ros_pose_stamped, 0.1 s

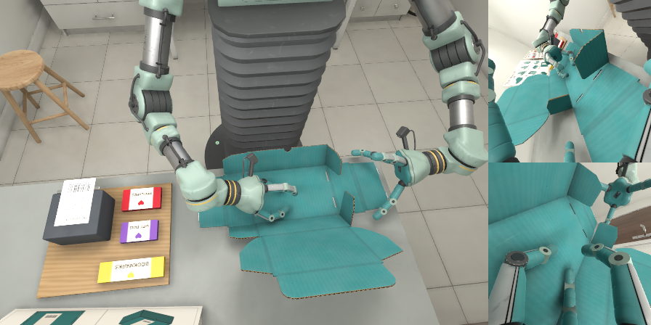R 474 1 27, -2 89 -46, 86 26 45, 43, tips 0 -29 146, 26 15 147, -26 15 146. L 454 197 73, 2 -97 -26, -87 11 -48, 142, tips 0 108 128, 94 -55 129, -94 -54 130. Base. Camera 708 -139 697, -46 5 -89, 10 100 1
right_pose: {position: {x: 0.4740, y: 0.0011, z: 0.0271}, orientation: {x: -0.416, y: -0.747, z: -0.445, w: 0.264}}
right_gripper: {position: 0.0430}
right_thumb: {thumb_x: 0.0000, thumb_y: -0.0293, thumb_z: 0.1463}
right_index: {index_x: 0.0256, index_y: 0.0149, index_z: 0.1467}
right_middle: {middle_x: -0.0257, middle_y: 0.0147, middle_z: 0.1465}
left_pose: {position: {x: 0.4539, y: 0.1972, z: 0.0735}, orientation: {x: 0.405, y: -0.681, z: 0.532, w: 0.299}}
left_gripper: {position: 0.1421}
left_thumb: {thumb_x: 0.0000, thumb_y: 0.1078, thumb_z: 0.1277}
left_index: {index_x: 0.0945, index_y: -0.0547, index_z: 0.1294}
left_middle: {middle_x: -0.0940, middle_y: -0.0542, middle_z: 0.1298}
base: {forward: 0.0000, left: 0.0000, turn_left: 0.000}

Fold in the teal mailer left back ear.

right_pose: {position: {x: 0.4719, y: 0.0008, z: 0.0207}, orientation: {x: -0.417, y: -0.749, z: -0.442, w: 0.265}}
right_gripper: {position: 0.0507}
right_thumb: {thumb_x: 0.0000, thumb_y: -0.0356, thumb_z: 0.1483}
right_index: {index_x: 0.0257, index_y: 0.0154, index_z: 0.1462}
right_middle: {middle_x: -0.0327, middle_y: 0.0126, middle_z: 0.1475}
left_pose: {position: {x: 0.4540, y: 0.1934, z: 0.0727}, orientation: {x: 0.406, y: -0.680, z: 0.533, w: 0.298}}
left_thumb: {thumb_x: 0.0000, thumb_y: 0.1090, thumb_z: 0.1269}
left_index: {index_x: 0.0949, index_y: -0.0547, index_z: 0.1286}
left_middle: {middle_x: -0.0949, middle_y: -0.0547, middle_z: 0.1285}
base: {forward: 0.0000, left: 0.0001, turn_left: 0.000}
